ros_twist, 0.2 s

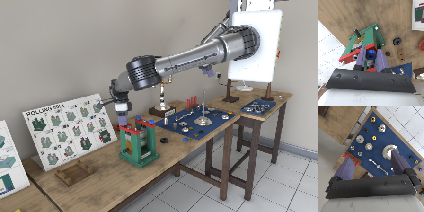R 327 -422 320, -31 -21 -93, -57 82 0, 94. L 534 323 204, 0 0 -100, 62 -78 0, 26. Base. Camera -95 1131 625, 44 -84 -32, -89 -46 -2

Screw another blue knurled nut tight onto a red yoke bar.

right_twist: {linear: {x: 0.000, y: 0.000, z: 0.000}, angular: {x: 0.00, y: 0.00, z: 0.00}}
right_gripper: {position: 0.094}
left_twist: {linear: {x: 0.000, y: 0.000, z: 0.000}, angular: {x: 0.01, y: -0.03, z: -2.05}}
left_gripper: {position: 0.000}
cmd_vel: {linear: {x: 0.000, y: 0.000}, angular: {z: 0.00}}
